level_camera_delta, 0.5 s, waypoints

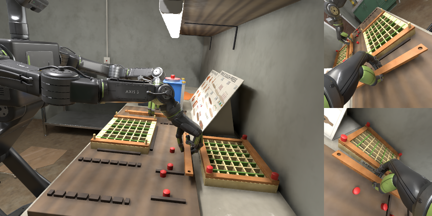R 115 335 639, 0 100 0, 100 0 -6, 18, tips 16 30 124, 24 63 126, 6 62 125, -10 40 61, -21 40 55. L -30 334 1022, 0 100 0, 7 0 100, 18, tips 15 -29 124, 24 -61 126, 6 -62 125, -10 -40 60, -21 -39 54. Base. Camera 1232, 2 28 96, 100 -7 0

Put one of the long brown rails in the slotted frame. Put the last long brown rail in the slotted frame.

R486490516500500500485t501511497i499494499m500493498r500500497l500501497 L494480498500500500485t502488497i499507498m500505498r499498497l500499498
